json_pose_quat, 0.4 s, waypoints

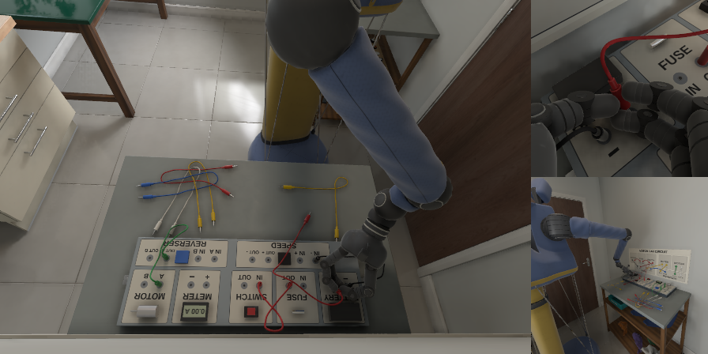R 911 -219 58, 55 -50 -67, -76 -63 -15, 0, tips 0 -12 159, 15 11 161, -15 2 158. Base. Camera 961 -482 793, -49 17 -86, 21 97 8
{"arm": {"position": [0.911, -0.219, 0.058], "rotation": [0.108, 0.814, -0.414, 0.392], "gripper": 0.000, "thumb": [0.000, -0.012, 0.159], "index": [0.015, 0.011, 0.161], "middle": [-0.015, 0.002, 0.158]}, "base": [0.000, 0.000, 0.000]}

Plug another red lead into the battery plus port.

{"arm": {"position": [0.911, -0.221, 0.051], "rotation": [0.108, 0.815, -0.413, 0.393], "thumb": [0.000, -0.005, 0.154], "index": [0.015, 0.002, 0.157], "middle": [-0.015, 0.000, 0.157]}}
